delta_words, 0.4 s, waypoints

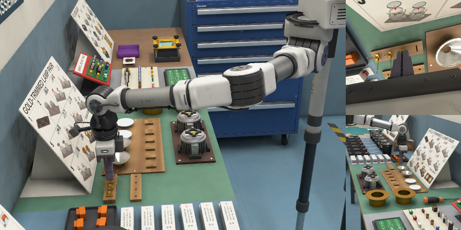R -192 699 1086, 1 100 0, -7 0 100, 1. Base. Camera 741, -1 43 90, 100 2 0

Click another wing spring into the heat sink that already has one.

R up 7 close 1 B500500500
